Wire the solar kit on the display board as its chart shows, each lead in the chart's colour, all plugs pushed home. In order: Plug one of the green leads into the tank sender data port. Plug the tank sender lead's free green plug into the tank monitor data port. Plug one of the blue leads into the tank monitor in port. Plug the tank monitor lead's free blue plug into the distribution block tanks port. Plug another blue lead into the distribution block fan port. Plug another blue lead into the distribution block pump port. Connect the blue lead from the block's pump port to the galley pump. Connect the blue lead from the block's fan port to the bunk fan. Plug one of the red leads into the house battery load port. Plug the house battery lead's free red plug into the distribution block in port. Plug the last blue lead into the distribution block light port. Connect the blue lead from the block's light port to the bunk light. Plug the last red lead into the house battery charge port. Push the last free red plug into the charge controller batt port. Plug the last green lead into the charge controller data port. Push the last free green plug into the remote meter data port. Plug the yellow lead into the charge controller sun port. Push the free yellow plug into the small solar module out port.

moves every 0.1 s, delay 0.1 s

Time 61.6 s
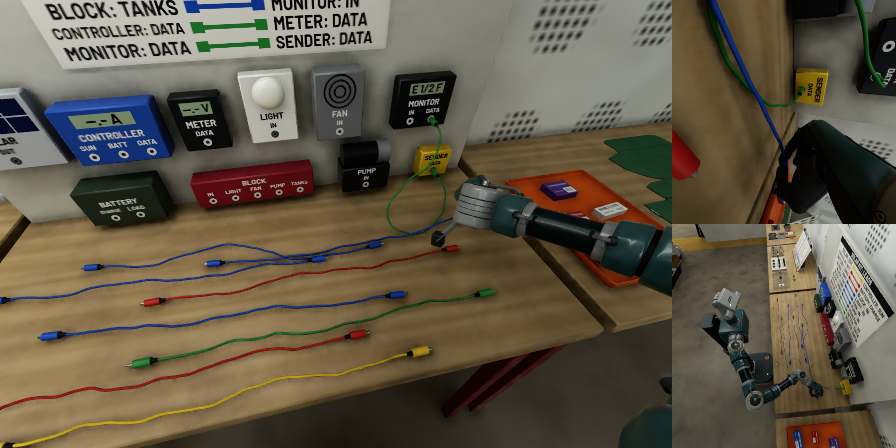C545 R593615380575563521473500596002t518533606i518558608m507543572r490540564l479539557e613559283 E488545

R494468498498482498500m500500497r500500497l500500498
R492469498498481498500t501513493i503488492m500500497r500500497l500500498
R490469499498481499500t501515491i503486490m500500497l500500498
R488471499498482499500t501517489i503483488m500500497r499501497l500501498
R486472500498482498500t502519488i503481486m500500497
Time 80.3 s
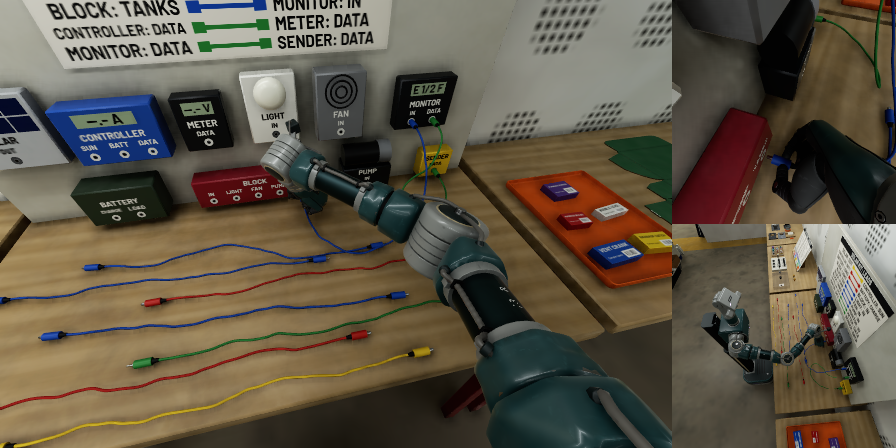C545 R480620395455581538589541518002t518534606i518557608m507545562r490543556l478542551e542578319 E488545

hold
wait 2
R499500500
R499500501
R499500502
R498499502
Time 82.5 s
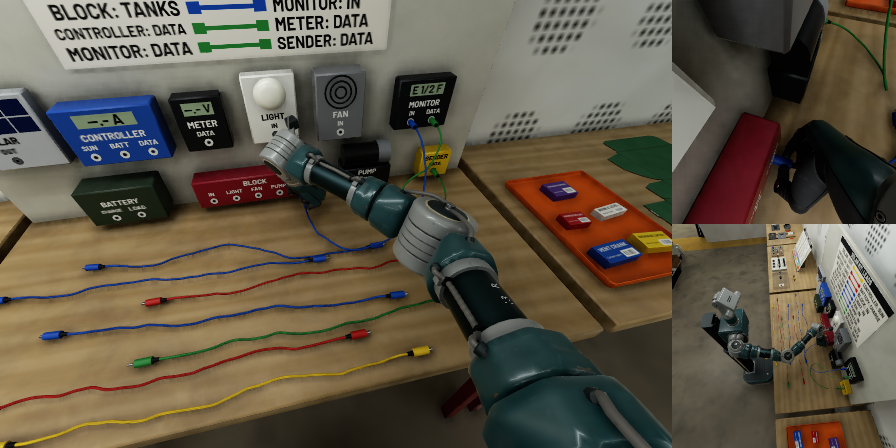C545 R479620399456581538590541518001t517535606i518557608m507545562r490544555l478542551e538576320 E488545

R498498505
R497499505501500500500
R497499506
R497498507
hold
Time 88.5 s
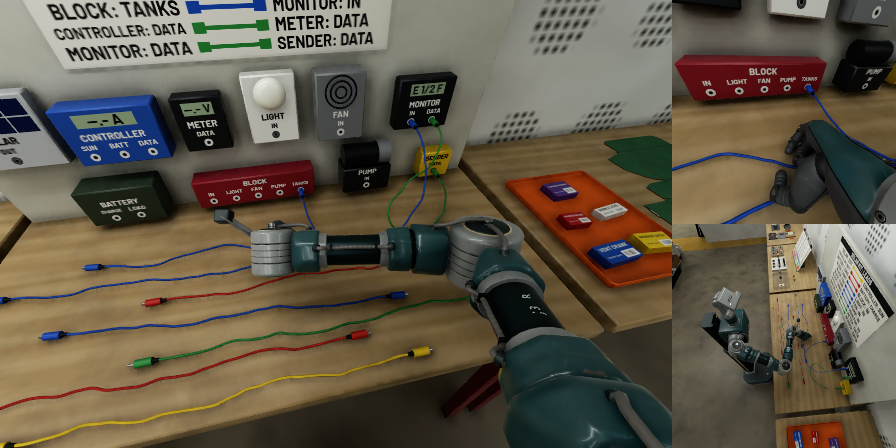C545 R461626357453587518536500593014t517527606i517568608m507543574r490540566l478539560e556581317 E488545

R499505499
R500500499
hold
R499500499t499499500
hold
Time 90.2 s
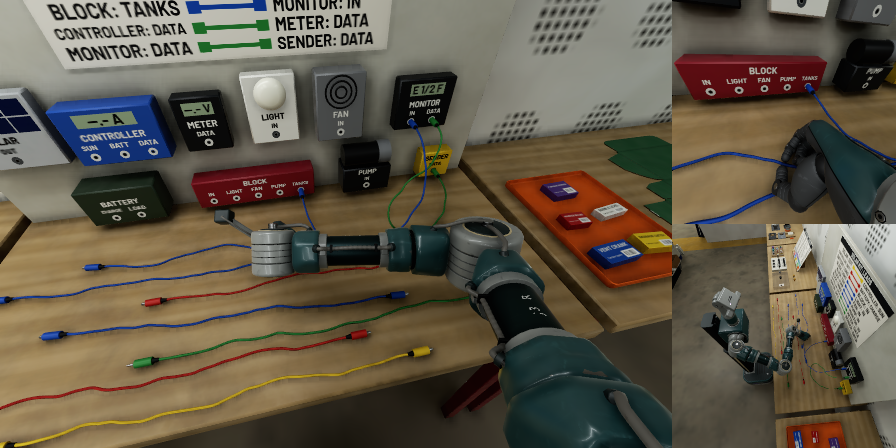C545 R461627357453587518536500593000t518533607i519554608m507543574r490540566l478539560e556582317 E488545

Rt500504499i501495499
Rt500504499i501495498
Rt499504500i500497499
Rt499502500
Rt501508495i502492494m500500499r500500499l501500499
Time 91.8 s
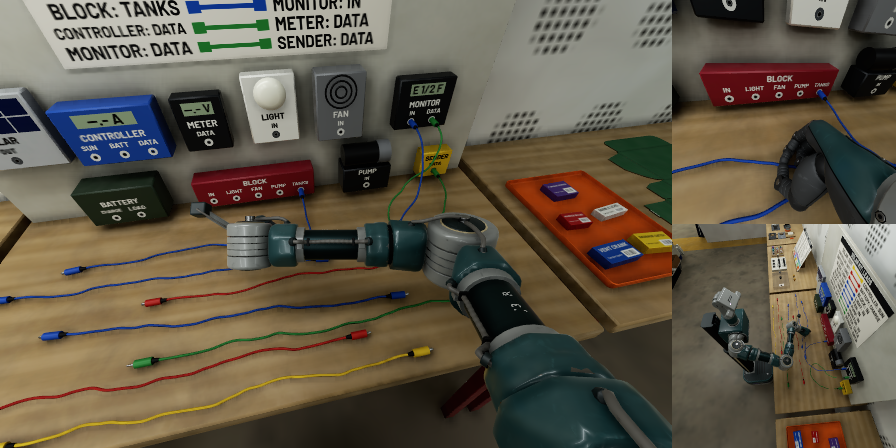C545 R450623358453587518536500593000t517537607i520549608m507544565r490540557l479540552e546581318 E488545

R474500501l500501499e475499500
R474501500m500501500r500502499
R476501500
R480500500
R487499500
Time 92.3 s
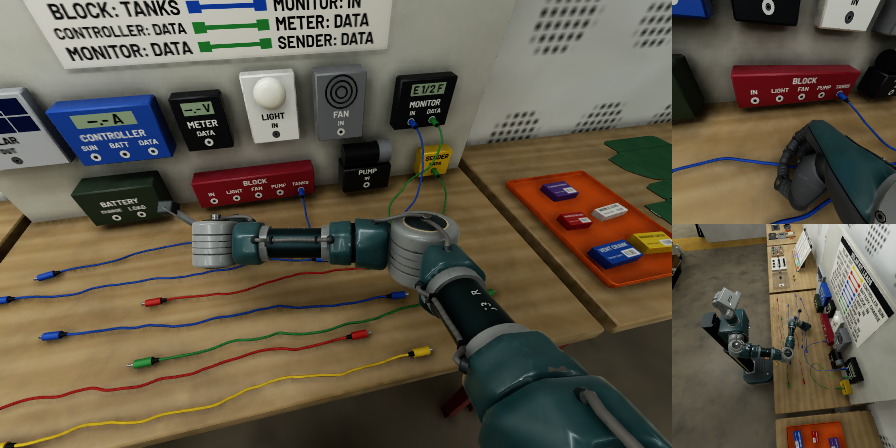C545 R437623359453587518536500593000t517537608i519549608m507545563r490542556l478541551e533580318 E488545

R494500499
R498500499
hold
hold
R494498499500502500500
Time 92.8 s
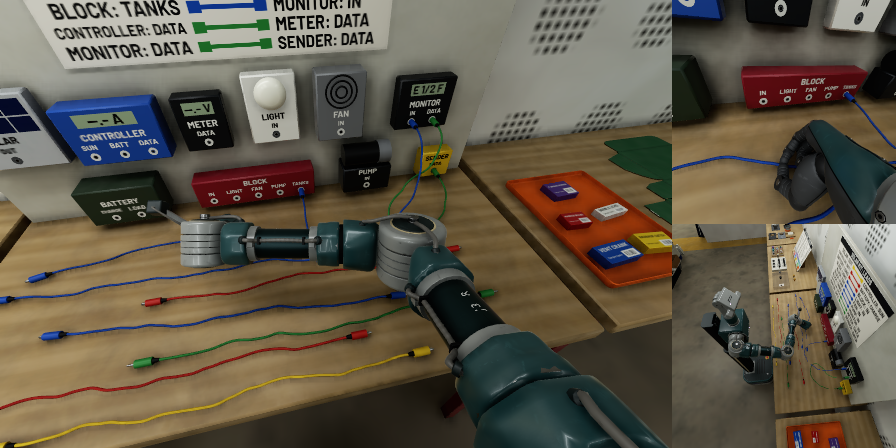C545 R434623359453587518536500593000t517537608i519549608m507545563r490543556l478541551e530580317 E488545

R488497499500504500500
R481496498501507500500
R478496499501509500500
R476496499500509500500t502515490i503487490e465494492
R477496499500509500500t502514491i503488491
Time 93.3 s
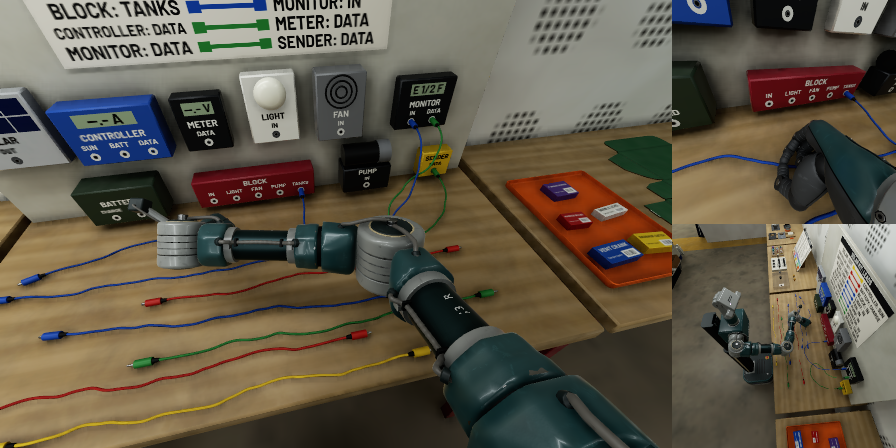C545 R427622359455586522544500590000t517537608i519549608m507545563r490543556l478541551e520580315 E488545

R477495499501509500500
R478495499500509500500
R481496499500507500500
R485497499501505500500
R492498499501503500500
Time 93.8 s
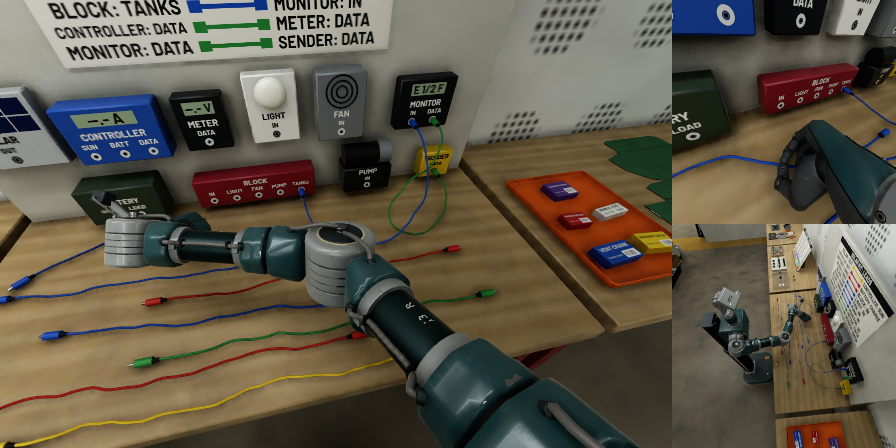C545 R416620360459587528557501582000t517537608i519549608m507545563r490543556l478541551e502577309 E488545

hold
hold
hold
hold
hold
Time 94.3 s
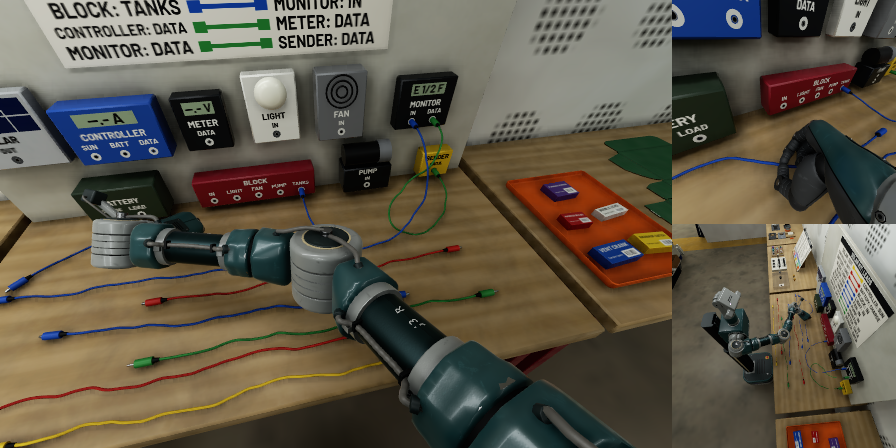C545 R413620360460586530560500580000t517537608i519549608m507545563r490543556l478541551e499577307 E488545

hold
R502500499
hold
R501499499
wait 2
R500503499t502512493i502491493m500500501
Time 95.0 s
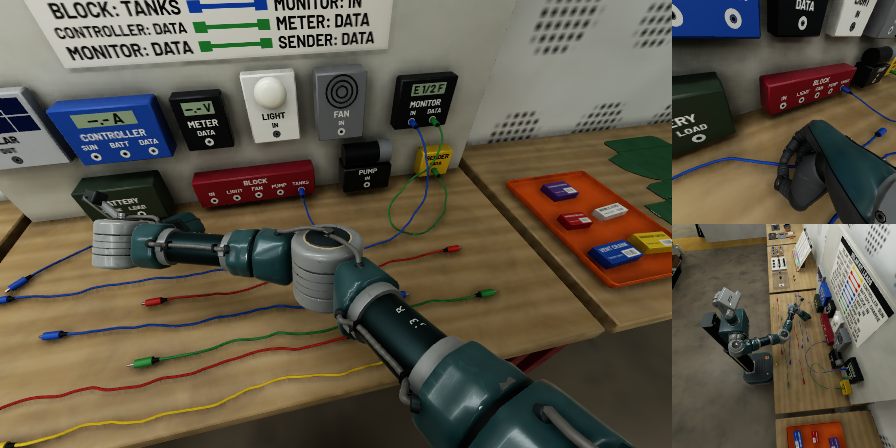C545 R414620360460586530560500580000t517537608i519549608m507545563r490543556l478541551e499577307 E488545

R500506499t501503497i500502497m500498503r500499502l500500503
R501508499t500493499i498514500m499499506r500498505l501498507
R501506499t500489499i498518500m499500509r500498509l500499505
R501504499t500488501
R501500499t500494500m500500505l500500502
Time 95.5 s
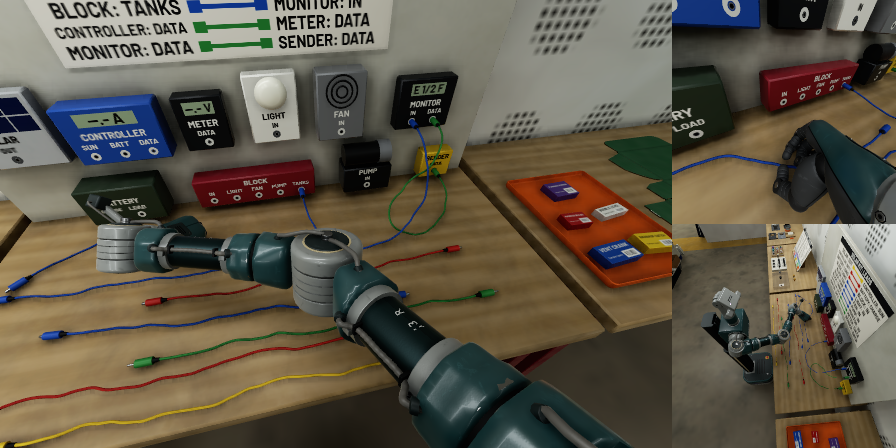C545 R414623360460586530560500580006t517532606i518561607m506543569r490540562l479540557e499578307 E488545

R502490498
R504478498r500500501e504487507
R510467496l500500501e511476514
R517461494e518475517
R522460493l500499501e522473518
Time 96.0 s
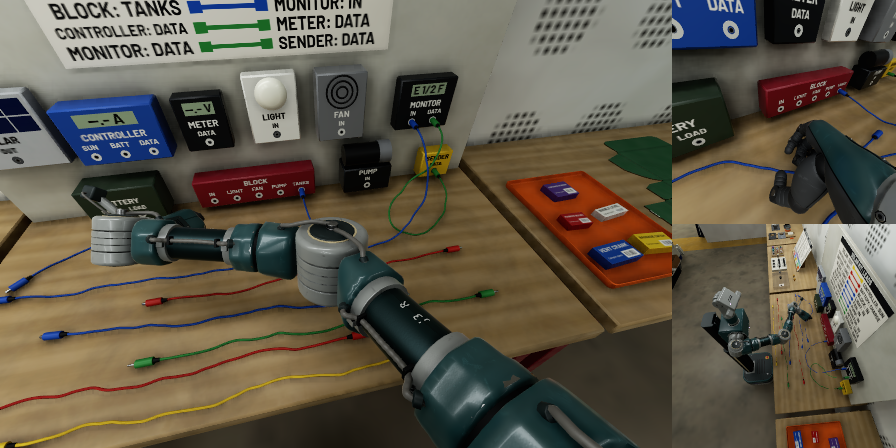C545 R416615359460586531560500580015t517526606i517568607m506543574r490540566l478540559e502573310 E488545

R524462492l501499501e524471517
R523468492e521477513
R518475493e516480509
R510486495
hold
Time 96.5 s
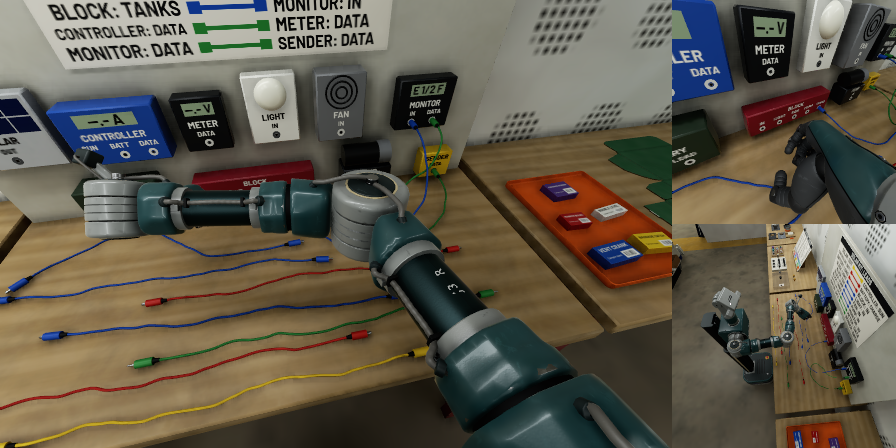C545 R426597355459586531560500580015t517526606i517568607m506543574r490540566l479539560e513561318 E488545

hold
hold
hold
R503489490e501493501
R507480482e505479503
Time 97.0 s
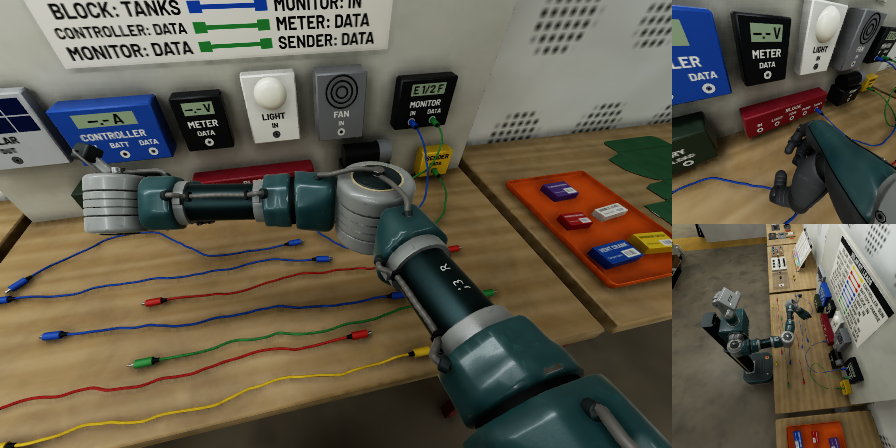C545 R427596355459586530560500580015t517526606i517568607m506543574r490540566l479539560e514559318 E488545

R507478475
R504483474
R501490483
hold
Re498489499
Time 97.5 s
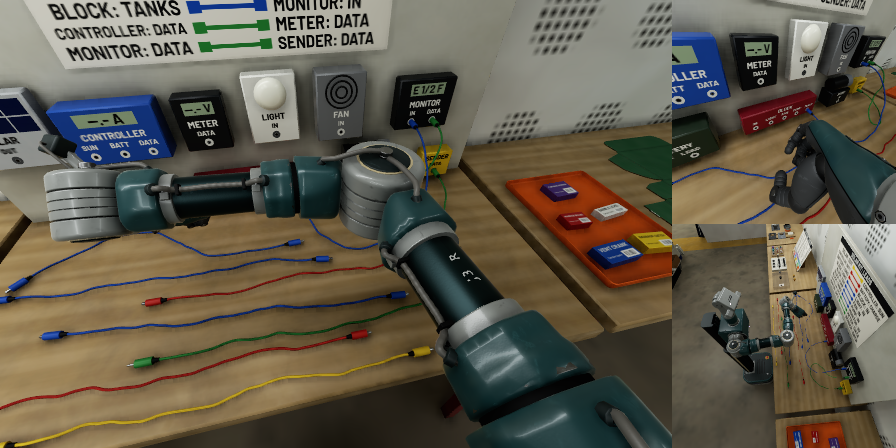C545 R430587345459586530560500580015t517526606i517568607m506543574r490540566l479539560e515553319 E488545

Re498489499
R500499498
hold
R501501499500499498500
R503506501500497494500
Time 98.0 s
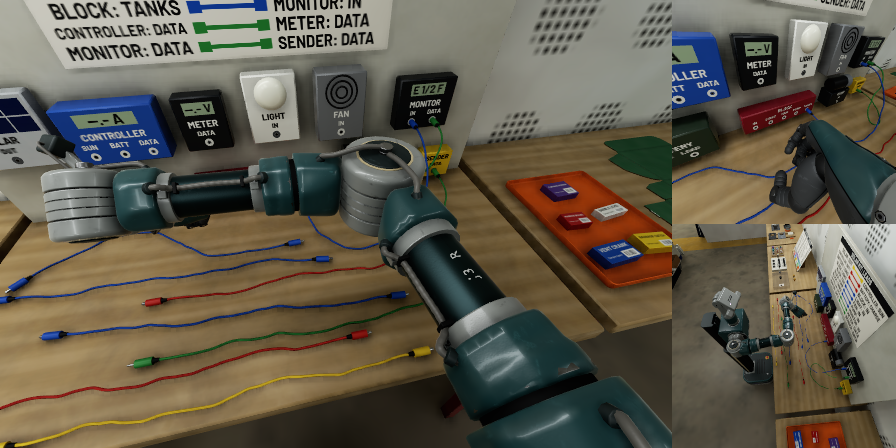C545 R430587344459586530560500580015t517526606i517568607m506543574r490540566l479539560e515551319 E488545

R507512502500494488500e501494500
R512517504500490482500e501491500
R517521507500487477500
R522525509499484472500
R528527510498483468500
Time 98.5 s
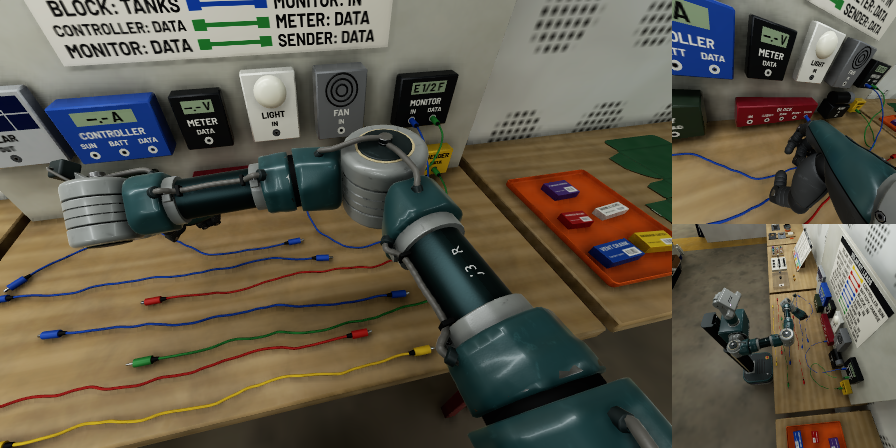C545 R435594347479594526546486588015t517526606i517568607m506543574r490540566l479539560e516548319 E488545

R533528511497482465500e504493501
R536526513496482464500e505491501
R539523515494483464500e505493501
R541521515493484464500e505496501
R540516515493486466500e504494500
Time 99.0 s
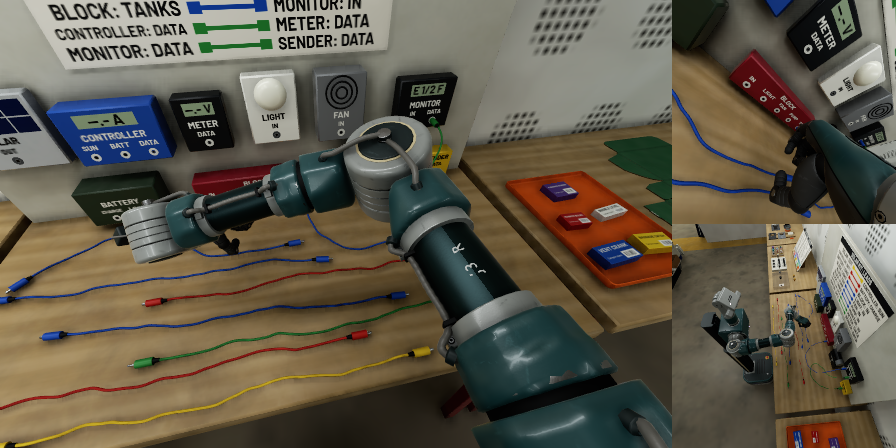C545 R455609353533592521503477597015t517526606i517568607m506543574r490540566l479539560e518546320 E488545

R537511513493488470500
R532507511493491475500
R526505509494493480500
R518503506496495486500
R510501503498497492500
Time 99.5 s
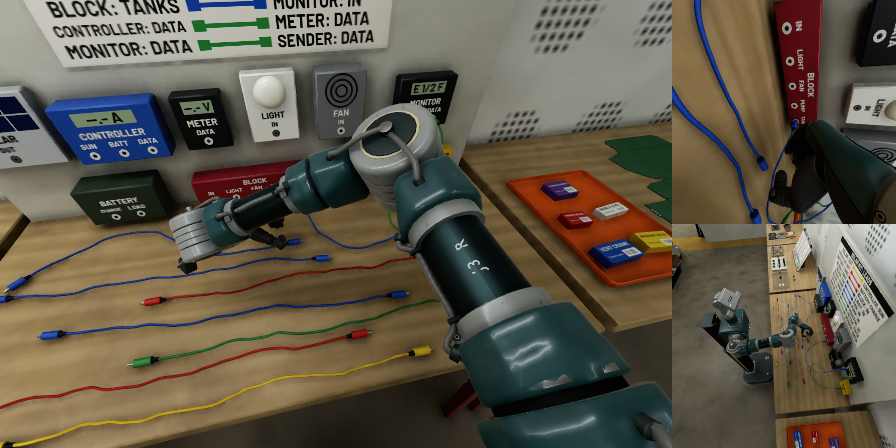C545 R475613361571568521475496597015t517526606i517568607m506543574r490540566l479539560e521543320 E488545

hold
hold
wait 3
R498499499
hold
hold
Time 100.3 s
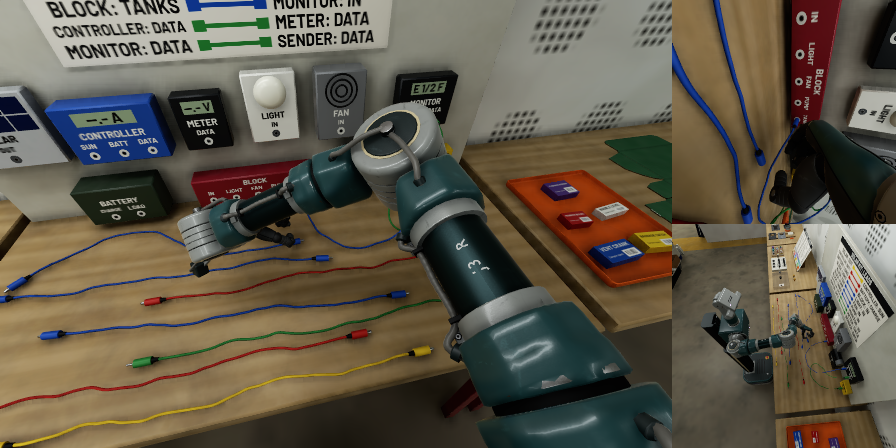C545 R478614362575563521473500596015t517526606i517568607m506543574r490540566l479539560e521543320 E488545

hold
R502505499500501500500e498502500
R503511499e497504500
R503517499500501500500
R501520499500501500500
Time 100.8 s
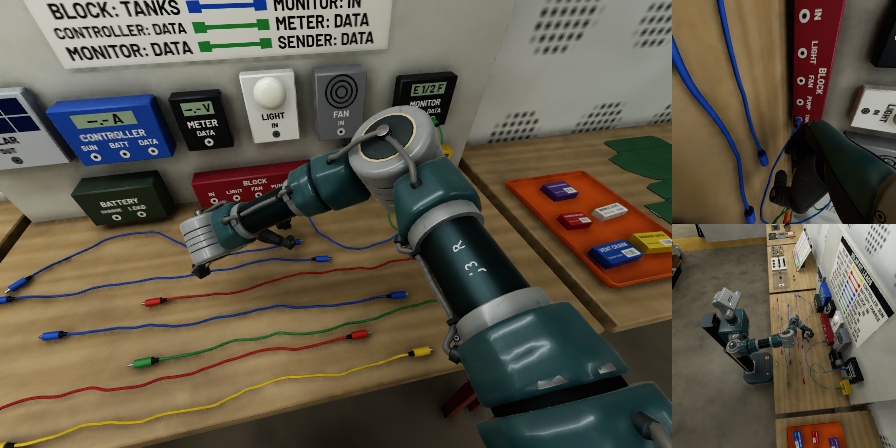C545 R478616362575563521474500596015t517526606i517568607m506543574r490540566l479539560e520544320 E488545

R500518499
R500514499e501517501
R500509499500500500500e503516502
R500506499e501511501
hold
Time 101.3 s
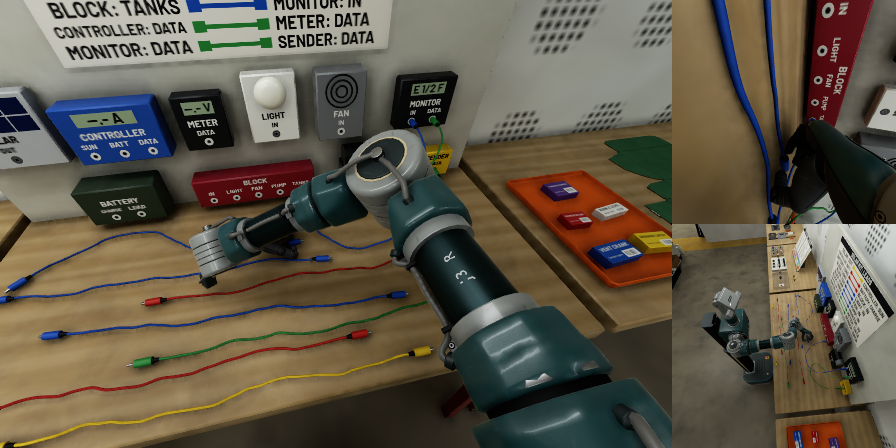C545 R479625362575563520475500597015t517526606i517568607m506543574r490540566l479539560e520551320 E488545

Ri500500501
Rt501500501
hold
Rt501502501i500498501
R500501499t501505500i500495500
R500500499
Ri501495500
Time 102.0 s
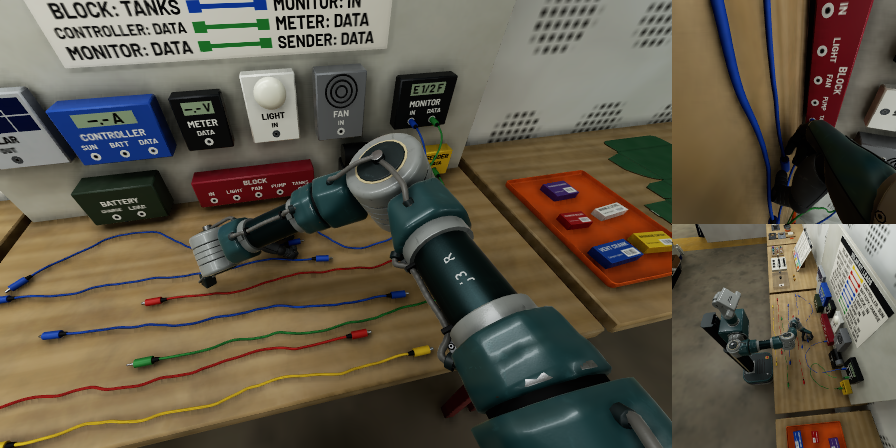C545 R479625362575563520475500597012t517528607i517566608m506543574r490540566l479539560e520552321 E488545

Ri501495500
Rt501502500i501495500
Rt500502500i500495500
Rt500503500i500495500
R500499498t500503500i501495500
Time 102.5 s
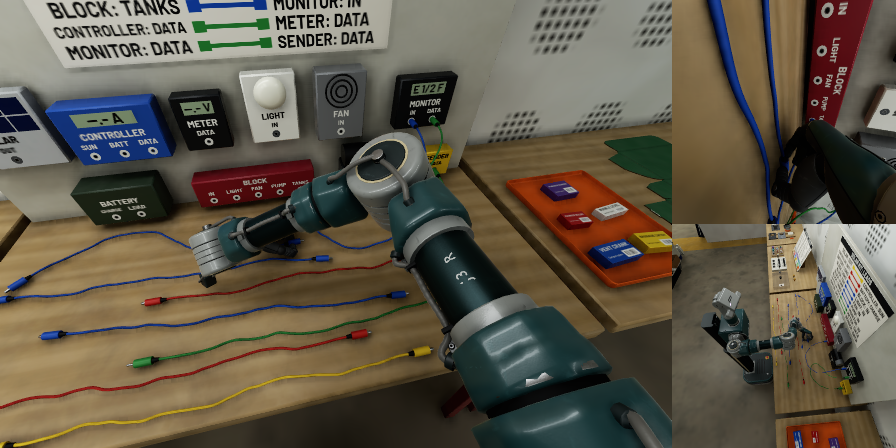C545 R479624362575563520475500597005t517532606i518560608m506543574r490540566l479539560e520552320 E488545

R500489498t501503498i501495497r500500499l500500499
R500477498499498499500t502512493i503487492m500500497r500500497l500500498
R500470497498492498500t502517490i503485489l500500497
R499470496497486497500t501512494i501489493m500500497r500500497l501500497
R498472496497483496500t501511495m500500497r500500497
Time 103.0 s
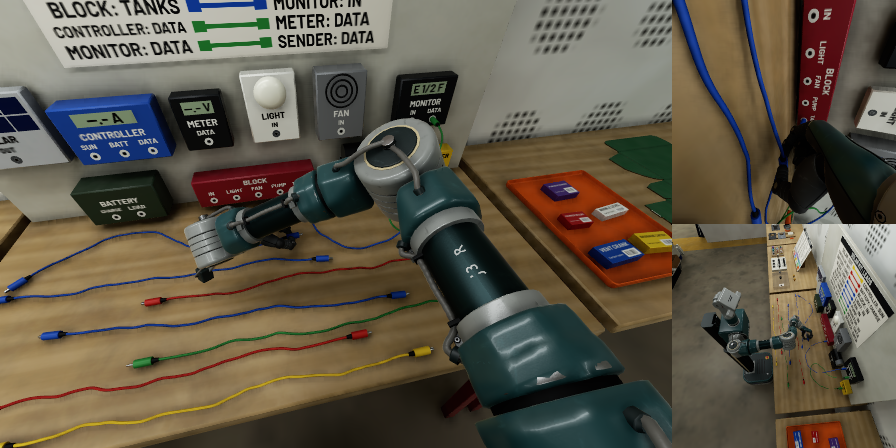C545 R479617362575562523470502595002t518534605i522558608m506543572r491540564l479539558e523546321 E488545

R498473496497482495500m500500497r500500497l501501498
R497474495496482495500i498488493m500500497r500500497l500500498
R496474495496482496500e518476498
R494474495496482496500t503510496m500500497r499500497l500500498e517477497
R493475496496481496500e516479496
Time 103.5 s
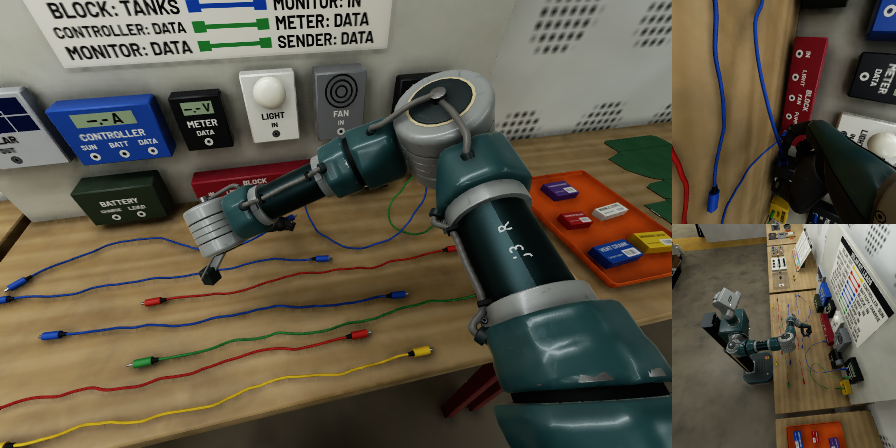C545 R477603361569559543441511580000t516535605i524557608m506543568r491540560l479539554e533534321 E488545

R489477496496481495500t504510495m500500497r500501498l500501498e512481495
R486479498497482495500
R482487502497482496500
R480496507496482496500i496488491m500501499r499501499l500501499
R480504511496482496500t504512494i497487490
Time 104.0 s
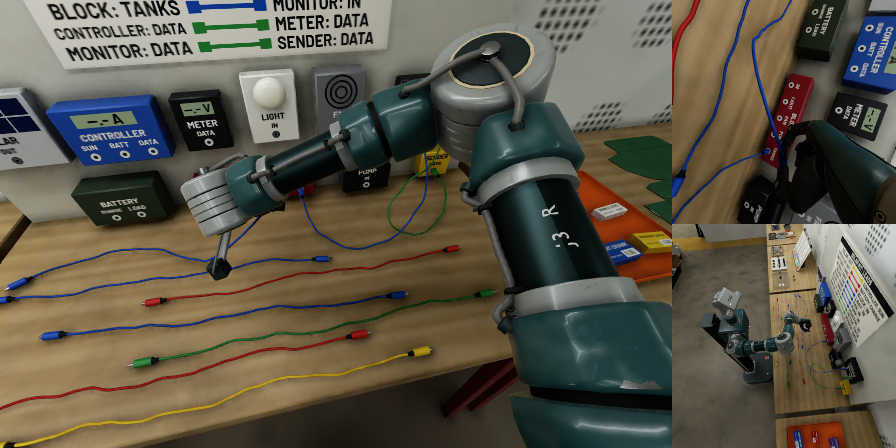C545 R470592361556556561419522555001t518535606i525557608m506543564r491541557l479540552e538525319 E488545

R482510513496481496500t504514493i496485489m500501499r500502499l500501499
R486513514496481496500t504517491i498482487
R488515515496481496500t504520488e504509503
R490515516496482496500t502523485i504480485e503507502
R491515516496482496500t502525483i505479484
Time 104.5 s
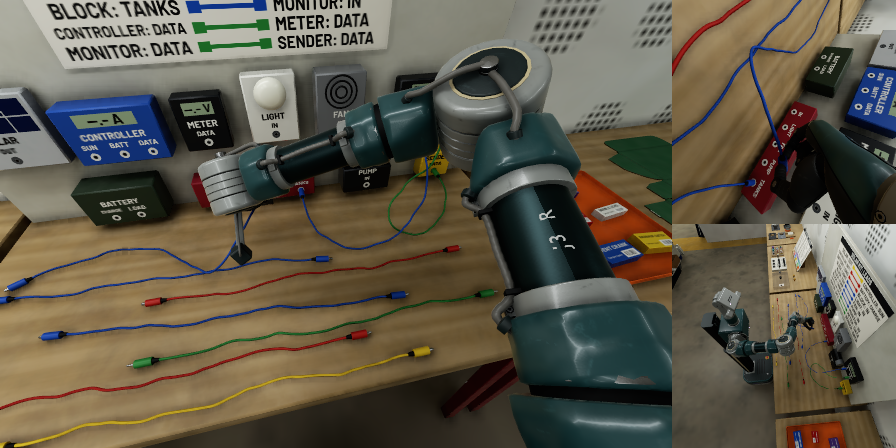C545 R462596368540557572409531526003t521533607i519557608m506545563r490543556l478541551e540528320 E488545

R492515517497481496500t501525483
R492515519497481497500
R493515520496483497500
R494515521497485497500
R494512518499491498500
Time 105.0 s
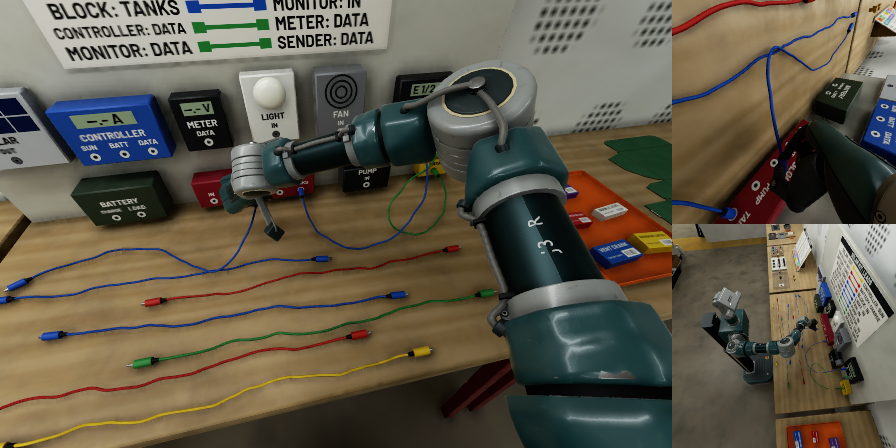C545 R456605379517561578409540489002t522534607i518557608m506545563r490543556l478541551e540533321 E488545

R495509513
R497505507500499500500t500523484i505480486e498513502
R499502502t499519487i504483489m500501499r499501499l500501499e502512502
R500501500t498515491i503487493m500501498r499501498e502508501
Rt498512493i502490494e498505501
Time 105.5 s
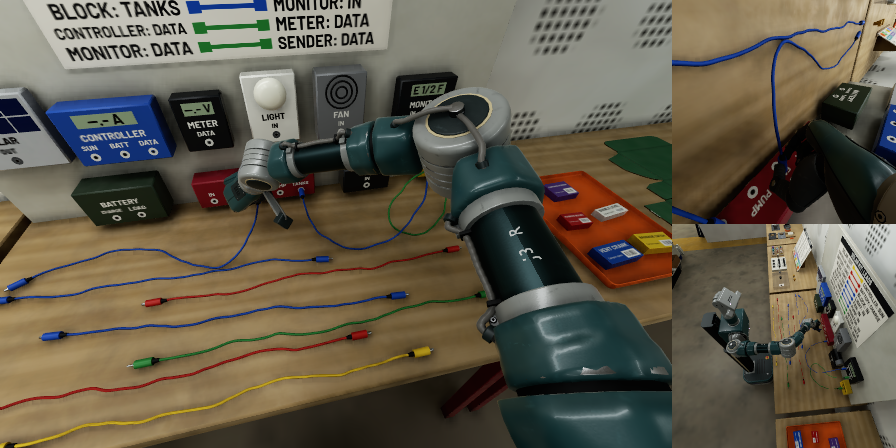C545 R455610386512562578411541481003t522534607i518557608m506545562r490543556l478542550e538540322 E488545

Rm500499500r500501500
Rm500500501r500500501l500500501
hold
hold
R500501499500499500500
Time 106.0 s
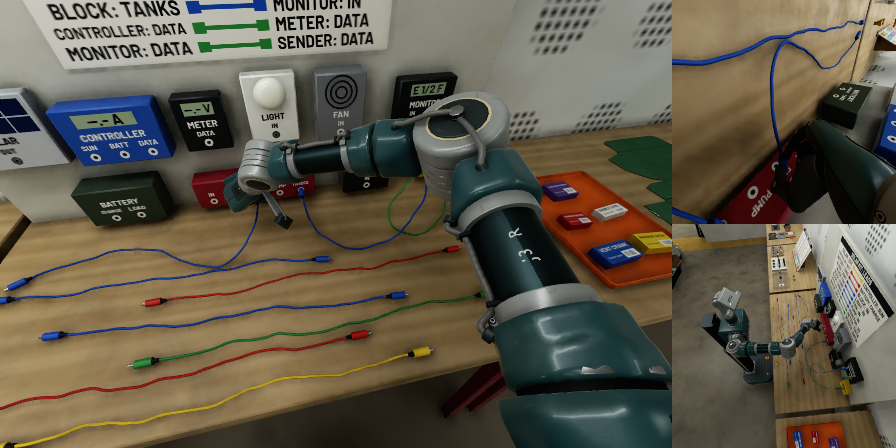C545 R454610386512561578411541481003t520534607i518558608m506545562r490544555l477543550e538540322 E488545

R499508502497496500500
R499516506495492500500
R497515509496493500500
R496510508t499513492i503488493l501499500
R496504504
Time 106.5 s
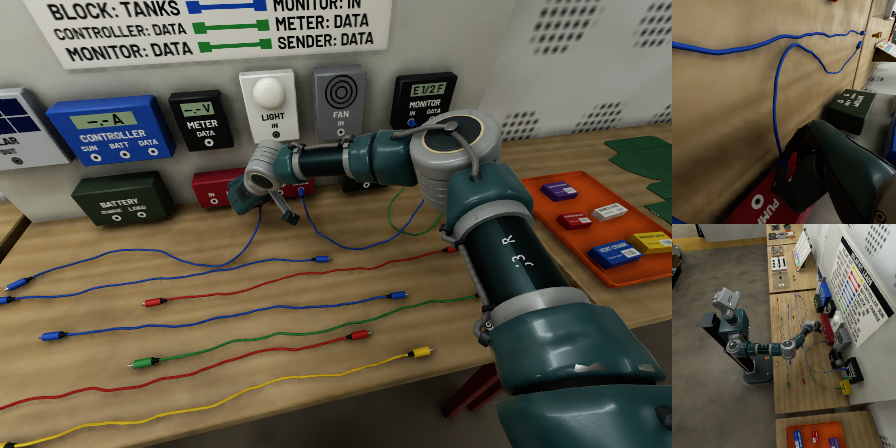C545 R454615389506565575413540472003t520534607i518558608m506546562r490543556l477543551e538546323 E488545

R498501501t499512493
R499499500500500500500t502510495
hold
hold
Rt505509495i494489492
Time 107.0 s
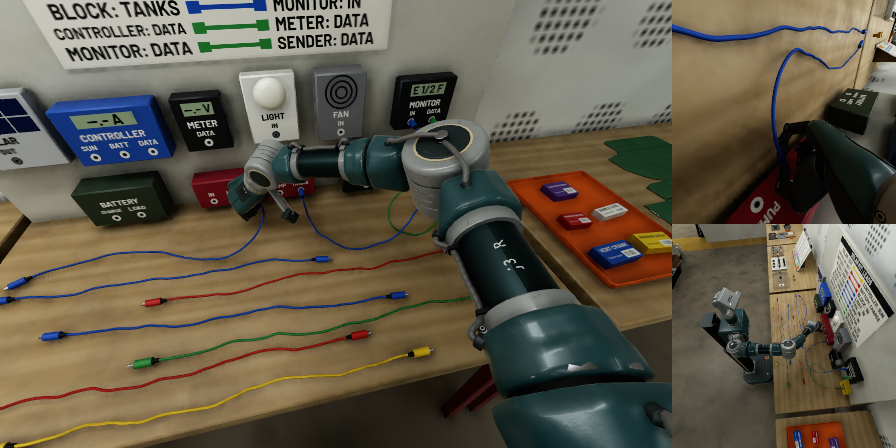C545 R453616391505566575413540471000t516536605i527556608m506546562r490543556l478542551e536548323 E488545

hold
hold
Ri503488493
hold
hold
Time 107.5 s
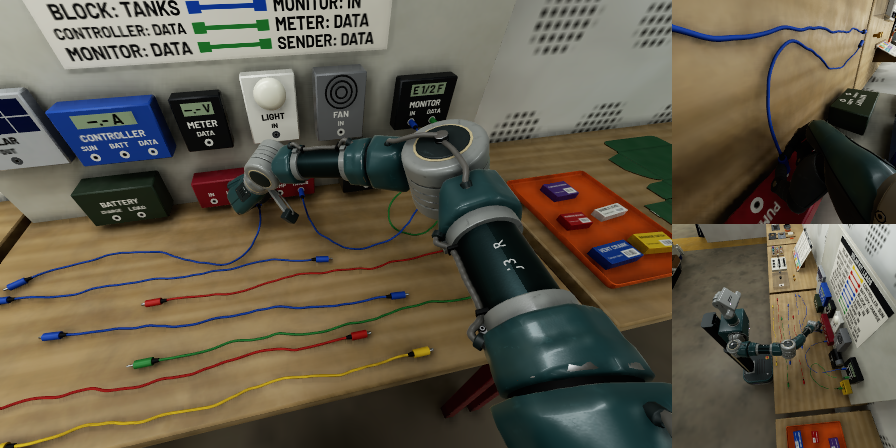C545 R453616391505566575413540471003t520534607i518558608m506546562r490543556l478542551e536548323 E488545

hold
R502499498503503500500
R503499498506505500500
R503498499506505501500
R501498500505504501500
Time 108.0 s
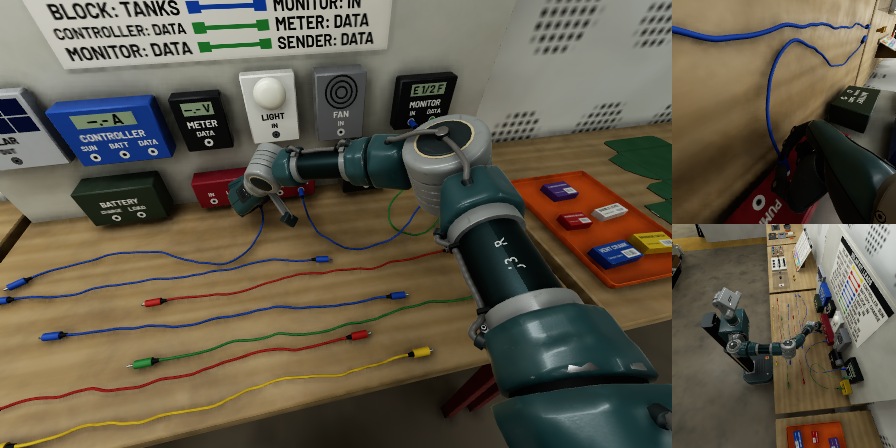C545 R454616391508563578412541476003t520534606i521558608m506546562r490543556l478542551e536546323 E488545

R501499501503503500500e501505500
R500499500
hold
hold
R497502498499500500500
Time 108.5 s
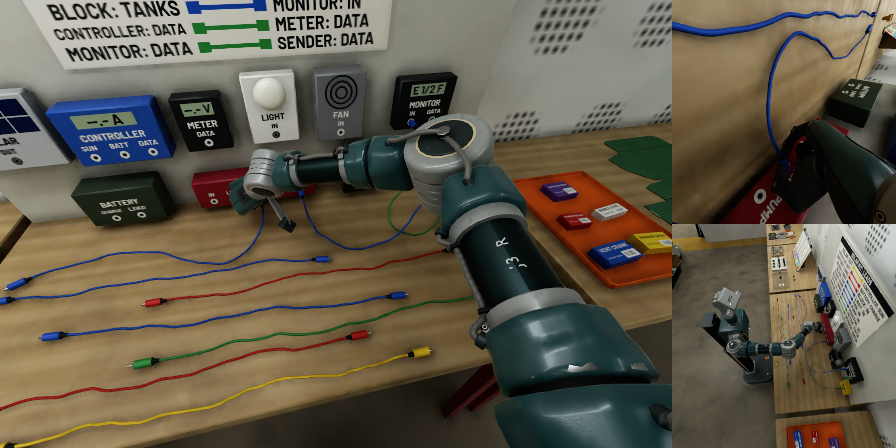C545 R454616391511559580411541482003t520534606i521558608m506546562r490543556l478542551e537547323 E488545

R496505497
R496505497499500500500
hold
hold
hold
R499500500
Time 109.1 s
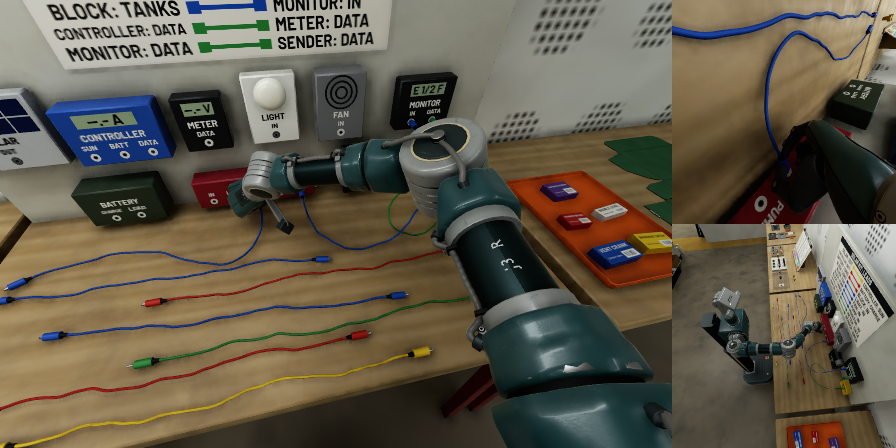C545 R453618391511560579411541481003t520534606i521558608m506546562r490543556l478542551e536548323 E488545

R498501501
R497502502
R497502503
R497501503
R499500502
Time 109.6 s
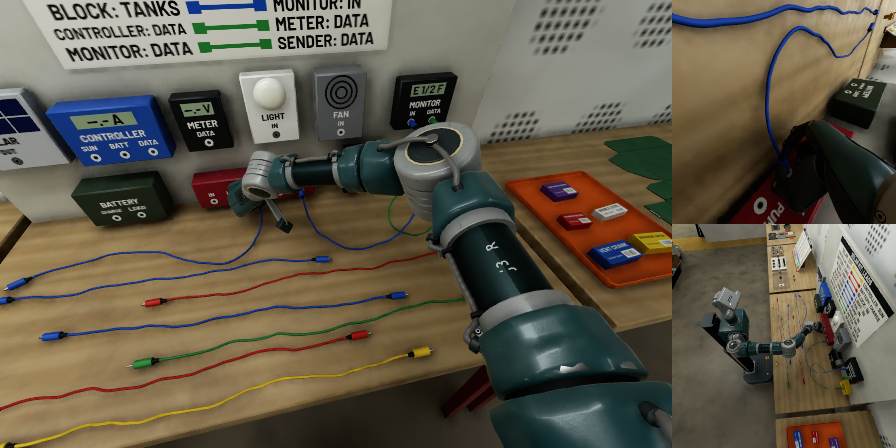C545 R453618392511560579411541481003t520534606i521558608m506546562r490543556l478542551e534549323 E488545

R499498501t502513494i500487492
R498497501t502515492i501485490
R498495501t502518490i502483489
R500494501t501520488i504482488
R500494501t500522486i505480486
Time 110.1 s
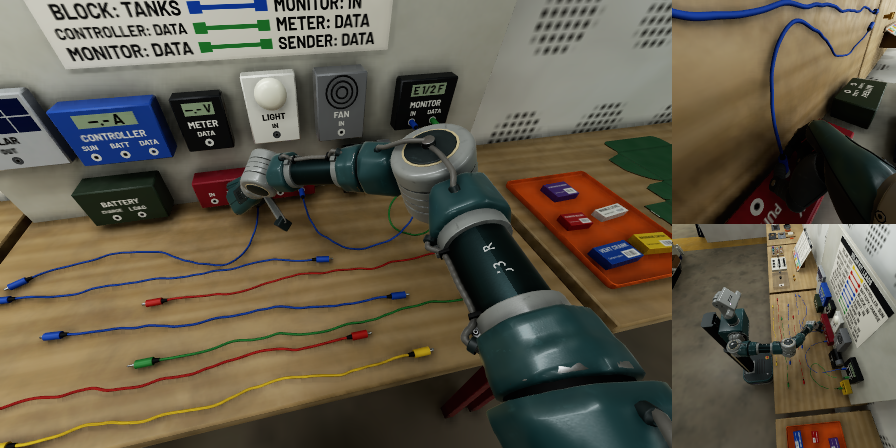C545 R452618393511561579411541481003t522534606i518557608m506546562r490543556l478542551e533550323 E488545

Rt500524484i505478484
R501497502
R501498503
R501498505t499523484
R501497506
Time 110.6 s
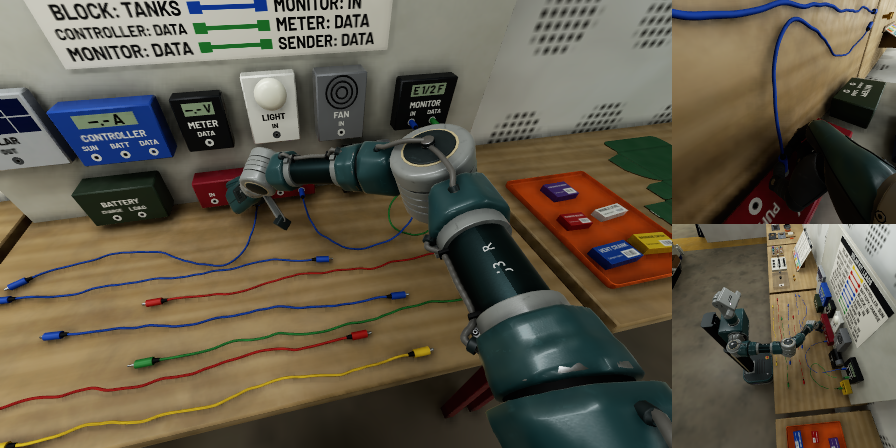C545 R451618394511561579411541481002t523535607i518558608m506546562r490543556l478542551e533550323 E488545

R501497507
R501497509
R501497510
R501497509
R501496509
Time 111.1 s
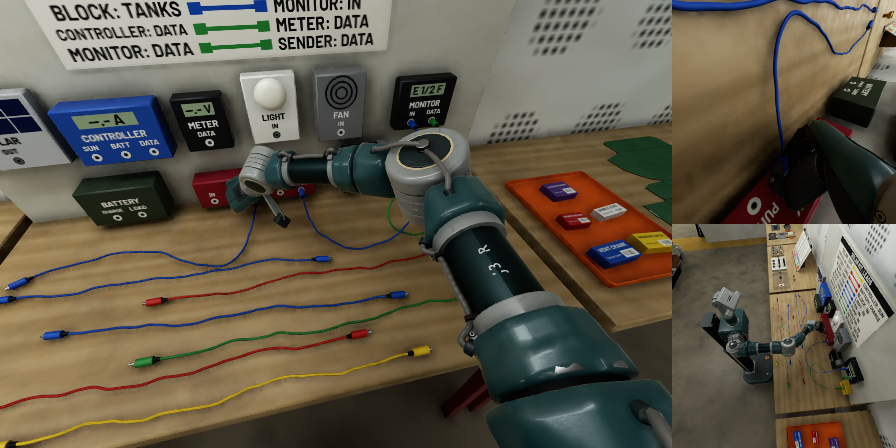C545 R451618395511561578411541480001t526536606i518557607m506546562r490543556l478542551e532551323 E488545

R501497509
R502498509
R502497510
hold
R502496510
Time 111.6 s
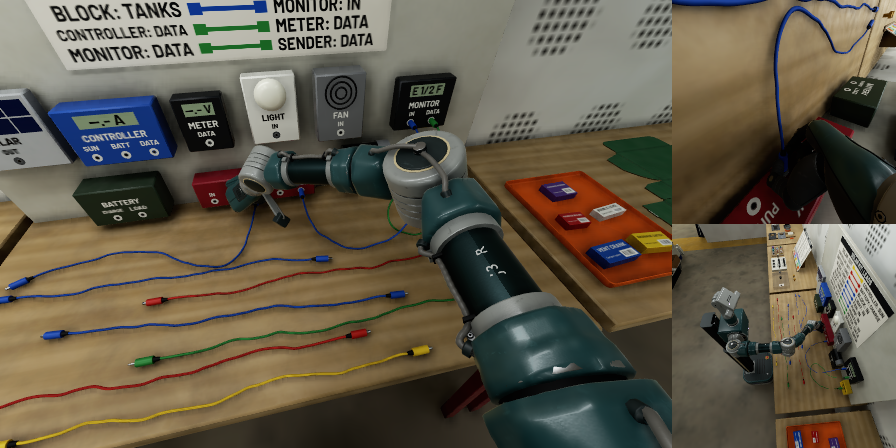C545 R450618396511561578411541480000t527537605i519557607m506546562r490543556l478542551e531552324 E488545

hold
hold
R499500500500500500500
hold
hold
hold
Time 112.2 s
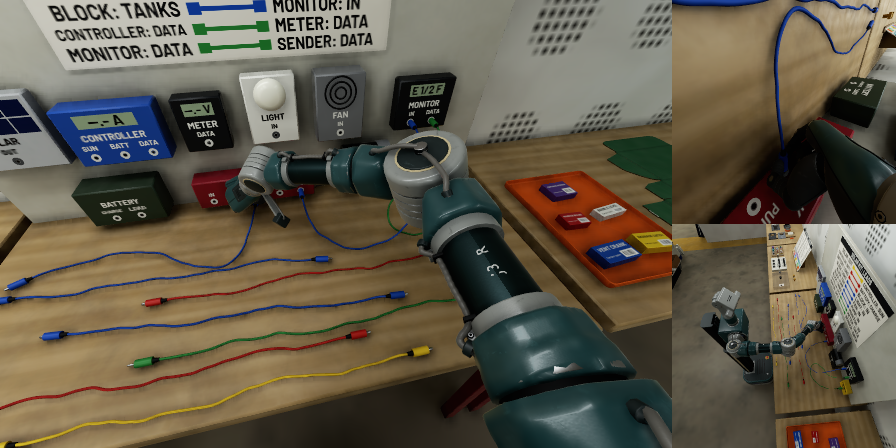C545 R450618395510561578411540480000t527537605i519557607m506546562r490543556l478542551e531552323 E488545

hold
hold
R501499496
R502498490501500500500
R503494485502500500500
R504488480502500500500
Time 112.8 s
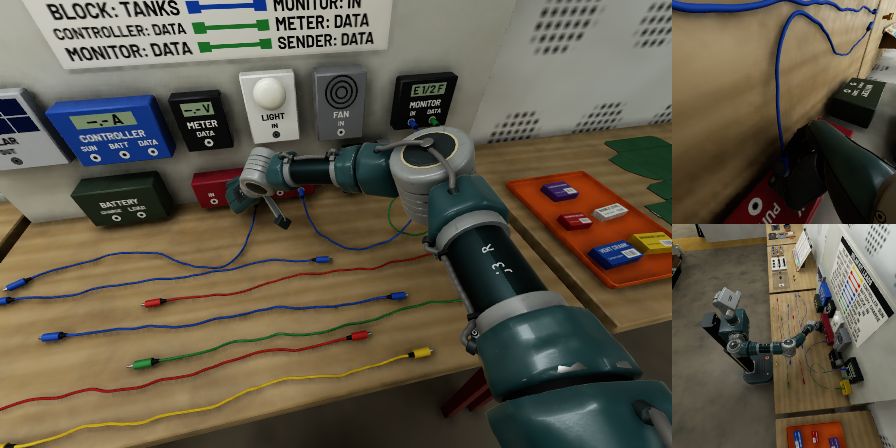C545 R451618393510561579411541480000t525537606i518558608m506546562r490543556l478542551e533551322 E488545

R506482483503500500500
R505483488502500500500t496518488i504480486e510485499
R503486493502500500500t496514491i504484489m500500499r500501499l500501499
R501488495t495509494i502488492
R501493497t496509495i503488493r500500499
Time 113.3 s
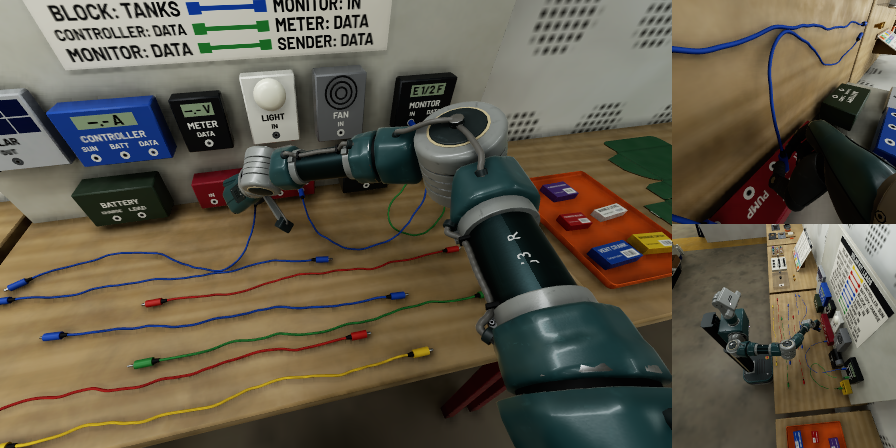C545 R453610387509557581411541481001t524536606i518558608m506546561r490544555l478542550e539543323 E488545

Rm500500501r500499500l501500501
hold
R499499499
Rt503510495i495488491
hold
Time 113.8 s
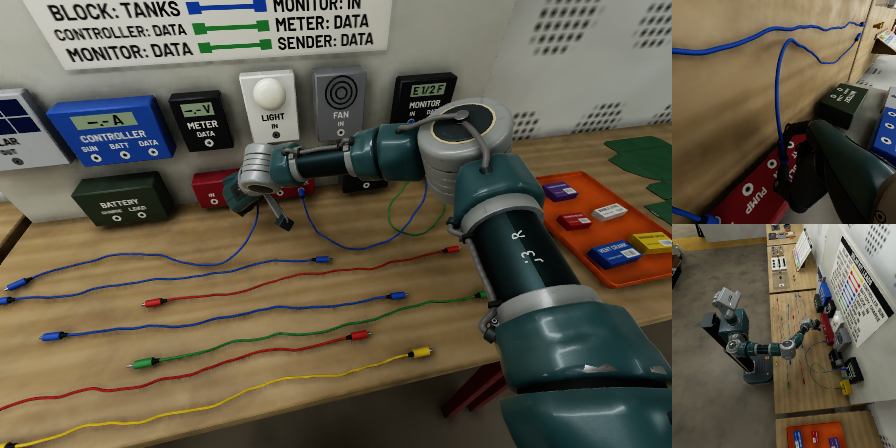C545 R454609387510557581411541481000t518536605i526557608m506546562r490543555l478542550e540542322 E488545

Rt505510495
Ri501489494
hold
hold
hold
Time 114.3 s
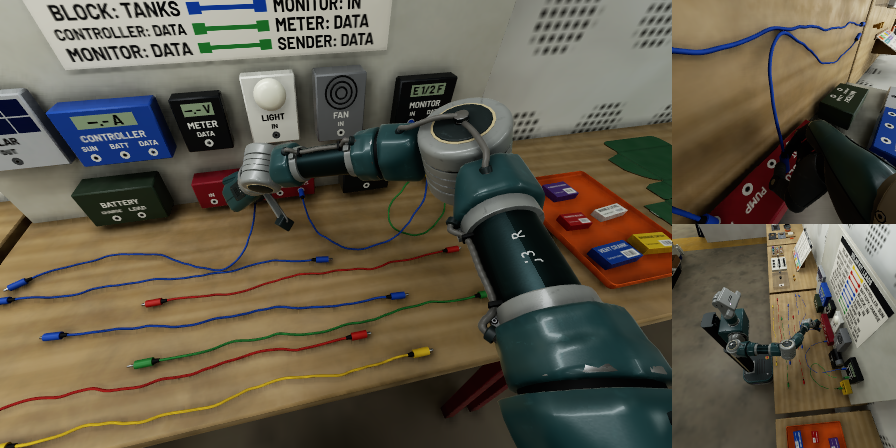C545 R454609387510557581411541481002t523535605i518557608m506546562r490543555l478542550e540542322 E488545

R501512502499500500500
R502523505
R500523508499500500500
R497514510
R497507506
